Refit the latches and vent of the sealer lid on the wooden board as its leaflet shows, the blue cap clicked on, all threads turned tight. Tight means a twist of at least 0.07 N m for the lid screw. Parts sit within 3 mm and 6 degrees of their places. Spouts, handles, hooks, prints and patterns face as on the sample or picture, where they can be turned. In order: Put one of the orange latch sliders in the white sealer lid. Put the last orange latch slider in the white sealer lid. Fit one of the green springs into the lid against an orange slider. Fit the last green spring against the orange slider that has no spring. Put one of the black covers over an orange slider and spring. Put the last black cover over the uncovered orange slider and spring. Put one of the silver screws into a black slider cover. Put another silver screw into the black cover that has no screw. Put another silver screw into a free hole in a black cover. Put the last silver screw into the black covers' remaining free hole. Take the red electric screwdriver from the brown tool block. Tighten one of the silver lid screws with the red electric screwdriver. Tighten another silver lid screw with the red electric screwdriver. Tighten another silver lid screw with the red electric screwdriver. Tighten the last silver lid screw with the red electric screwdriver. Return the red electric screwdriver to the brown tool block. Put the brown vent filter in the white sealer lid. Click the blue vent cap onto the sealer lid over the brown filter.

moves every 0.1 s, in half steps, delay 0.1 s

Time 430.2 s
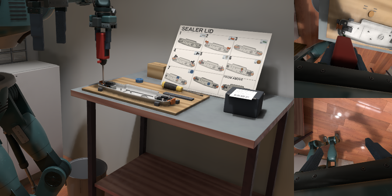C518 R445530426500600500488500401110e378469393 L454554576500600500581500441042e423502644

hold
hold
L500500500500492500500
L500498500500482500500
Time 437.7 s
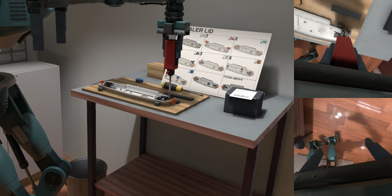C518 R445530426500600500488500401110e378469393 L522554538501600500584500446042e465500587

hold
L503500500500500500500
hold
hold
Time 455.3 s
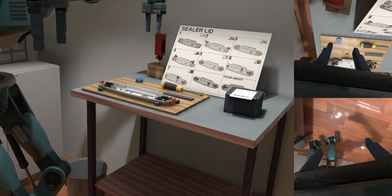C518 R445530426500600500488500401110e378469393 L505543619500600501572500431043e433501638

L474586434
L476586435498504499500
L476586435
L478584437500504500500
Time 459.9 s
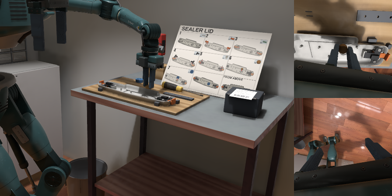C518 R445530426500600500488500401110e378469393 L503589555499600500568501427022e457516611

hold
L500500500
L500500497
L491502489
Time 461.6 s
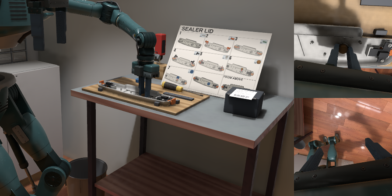C518 R445530426500600500488500401110e378469393 L498595550500600500568500427029e457519609

hold
hold
hold
L500480500
L500458503
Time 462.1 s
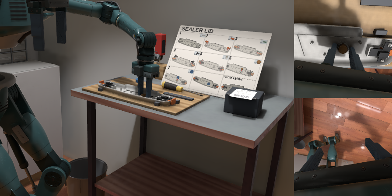C518 R445530426500600500488500401110e378469393 L498594550500600500568500427033e457518609

L499440517
L496438536500500500516
L494460566
L491486592
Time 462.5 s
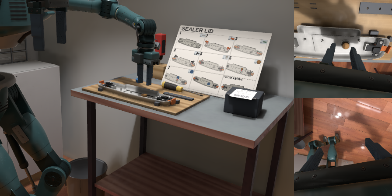C518 R445530426500600500488500401110e378469393 L498582558500600500568500427047e453513617

L490498602
L490500602
L490502602
L489502603e446488551
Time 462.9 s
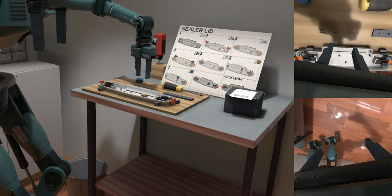C518 R445530426500600500488500401110e378469393 L496582580500600500568500427049e442512631

L489500603
L490502602
L491512594
L492524584
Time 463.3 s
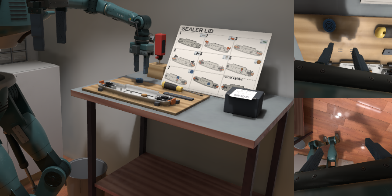C518 R445530426500600500488500401110e378469393 L493583602500600500568500427049e431510640

L493530564
L495530543
L499518523
hold
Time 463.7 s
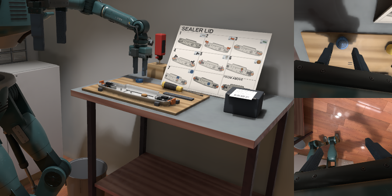C518 R445530426500600500488500401110e378469393 L492589612500600500568500427049e427512642

hold
hold
hold
L501516498
L501530498
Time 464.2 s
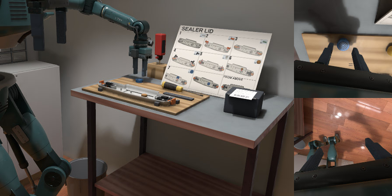C518 R445530426500600500488500401110e378469393 L493590612500600500568500427049e427512642

L501536498
L500532500
L499518502
hold
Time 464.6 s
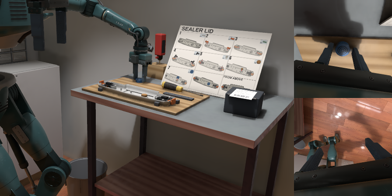C518 R445530426500600500488500401110e378469393 L493596612500600500568500427049e429514641

L500500500
L500500500500500500460
L500500500500500500460
L500500500500500500460
L500500500500500500463
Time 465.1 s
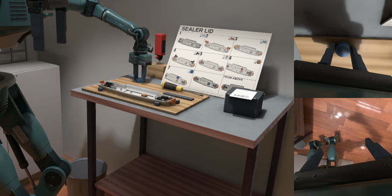C518 R445530426500600500488500401110e378469393 L493596612500600500568500427036e429514641

hold
hold
L500478500
L501454496
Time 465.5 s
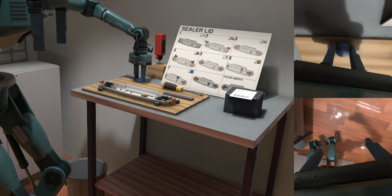C518 R445530426500600500488500401110e378469393 L493595612500600500568500427035e428514641

L505444473
L511448447
L516468419e538490477
L520488402e555494463
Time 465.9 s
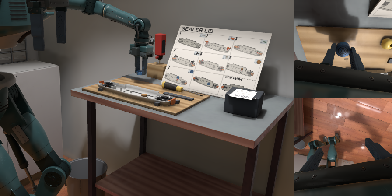C518 R445530426500600500488500401110e378469393 L495585602500600500568500427035e432511639

L522498393
L522500393
L521502395
L521502395498500499500
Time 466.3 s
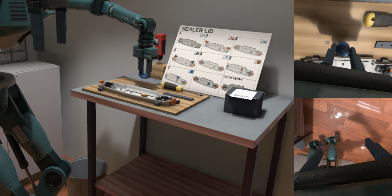C518 R445530426500600500488500401110e378469393 L499584578500600500568501427035e445512628

L519506396
L519510403
L515518424
L510522448
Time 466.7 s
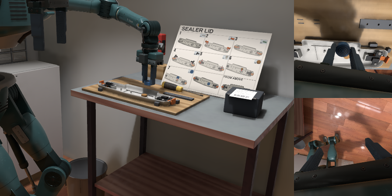C518 R445530426500600500488500401110e378469393 L503587558500600500568500427035e455515614

L505514475
L502504491
hold
hold
L488504490
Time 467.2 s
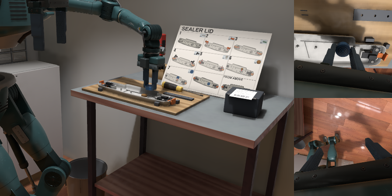C518 R445530426500600500488500401110e378469393 L504589554500600500568500427035e457516611

L476508479
L475512477
L481516482
L488518490
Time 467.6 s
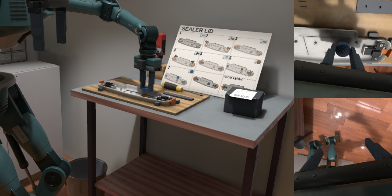C518 R445530426500600500488500401110e378469393 L500590551500600500568500427035e457517610

L495520496
L498520499
L500518500
L500510500
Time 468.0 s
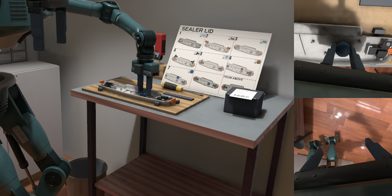C518 R445530426500600500488500401110e378469393 L498595550500600500568500427035e457519609

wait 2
L500508500
L500512500
L500516500
L500522500
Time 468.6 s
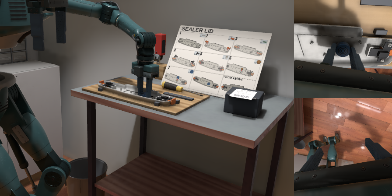C518 R445530426500600500488500401110e378469393 L498595549501600500568499427035e457520609

L499526502
L500530500
hold
hold
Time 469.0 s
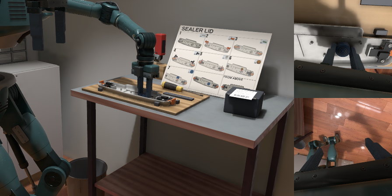C518 R445530426500600500488500401110e378469393 L498596550500600500568500427035e457520609

hold
L500522500
L500514500e501500498
L500504500e500492503
L500498500
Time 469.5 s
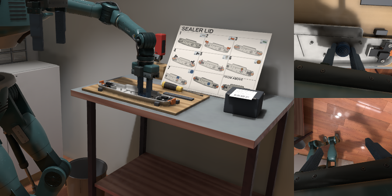C518 R445530426500600500488500401110e378469393 L498596550500600500568500427035e457519609

L500496500
hold
hold
hold
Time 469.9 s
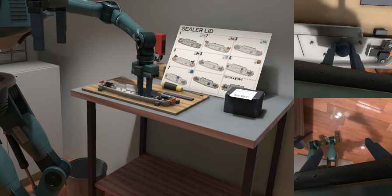C518 R445530426500600500488500401110e378469393 L498595550500600500568500427035e457519609

L500502500
L500504500
hold
hold
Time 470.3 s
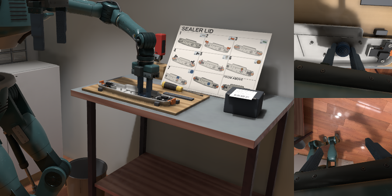C518 R445530426500600500488500401110e378469393 L498596550500600500568500427035e457519609

L500502500500500500511
hold
hold
hold
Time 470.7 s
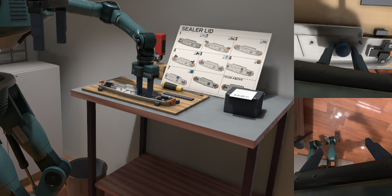C518 R445530426500600500488500401110e378469393 L498596550500600500568500427046e457519609

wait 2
L500482500
L499462502
L495442506
L487434512500500500534
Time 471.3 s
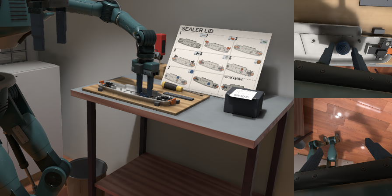C518 R445530426500600500488500401110e378469393 L498590550500600500568500427046e457515611

L471434528
L455440544
L448446553
L446450554
